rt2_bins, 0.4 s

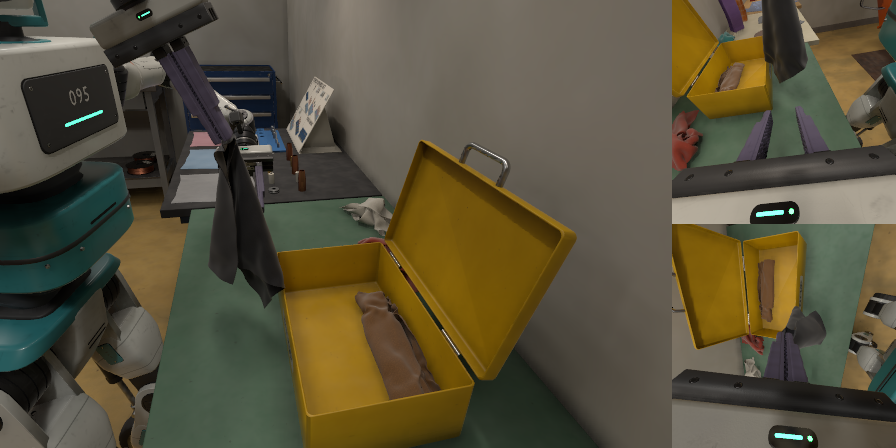R 372 -76 375, 40 9 -91, -91 -7 -40, 2. L 345 182 141, 19 -84 -50, -98 -22 0, 40. Base. Camera 521 -600 511, 2 89 -46, 100 -1 3

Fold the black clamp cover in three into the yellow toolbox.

0 126 131 126 147 139 82 254 128 128 128 128 128 128 175 128 128 128
